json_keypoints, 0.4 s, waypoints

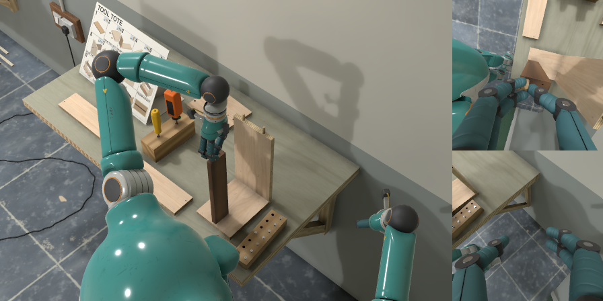R 586 -94 214, 22 49 -85, 91 -42 -1, 60, tips 0 -39 146, 12 38 147, -12 38 147. L 283 259 343, -7 0 -100, 90 44 -6, 0, tips 0 8 146, 12 -10 147, -12 -6 146. Base. Camera -202 -713 1605, 31 58 -76, 86 -50 -3
{"right": {"points": [559.6, -152.1, 315.8, 549.6, -77.1, 214.5, 622.2, -110.7, 214.0], "thumb": [0.0, -39.0, 146.0], "index": [11.5, 38.1, 146.7], "middle": [-11.5, 38.0, 146.7]}, "left": {"points": [290.4, 259.4, 462.9, 291.6, 263.8, 342.5, 273.6, 255.0, 343.7], "thumb": [0.0, 7.8, 146.0], "index": [11.5, -9.8, 146.9], "middle": [-11.5, -5.8, 145.6]}, "base": [0.0, 0.0, 0.000]}

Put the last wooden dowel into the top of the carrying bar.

{"right": {"points": [559.6, -152.0, 316.1, 549.6, -77.0, 214.7, 622.3, -110.6, 214.3], "thumb": [0.0, -39.3, 146.0], "index": [11.5, 38.2, 146.9], "middle": [-11.5, 37.9, 147.0]}, "left": {"points": [290.4, 259.5, 461.8, 296.1, 266.1, 341.1, 269.0, 252.8, 342.9], "thumb": [0.0, 15.5, 146.0], "index": [11.5, -16.7, 147.0], "middle": [-11.5, -13.6, 146.0]}, "base": [0.0, 0.2, 0.000]}
